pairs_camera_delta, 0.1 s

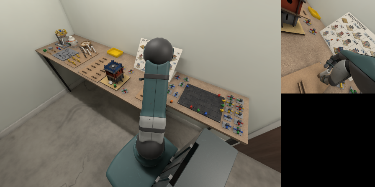R 77 -85 958, 0 64 77, 10 -76 64, 25, tips 15 27 125, 24 67 125, 6 67 125. Base. Head -45 50. Camera 732, 0 -64 -77

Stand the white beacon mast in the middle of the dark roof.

position x=+0 y=+5 z=+6 rotation rx=+0.0 ry=+0.1 rz=+0.0 grip=+1 index index_x=+0 index_y=+0 index_z=+0 middle middle_x=+0 middle_y=+0 middle_z=+0 | base forward=+0 left=+0 turn_left=+0.0
